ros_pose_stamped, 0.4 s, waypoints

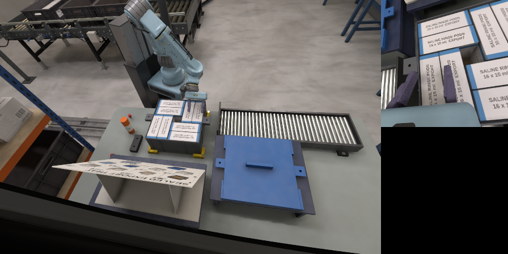R 406 -302 156, 27 -74 -62, -94 -35 1, 55. Base. Camera 780 -761 813, -39 45 -80, 85 52 -12
pose: {position: {x: 0.4064, y: -0.3024, z: 0.1563}, orientation: {x: 0.740, y: -0.511, z: 0.356, w: 0.253}}
gripper: {position: 0.0548}
base: {forward: 0.0000, left: 0.0000, turn_left: 0.000}

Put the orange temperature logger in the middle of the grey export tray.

pose: {position: {x: 0.4064, y: -0.3032, z: 0.1559}, orientation: {x: 0.740, y: -0.511, z: 0.356, w: 0.253}}
base: {forward: 0.0142, left: 0.0053, turn_left: -0.106}
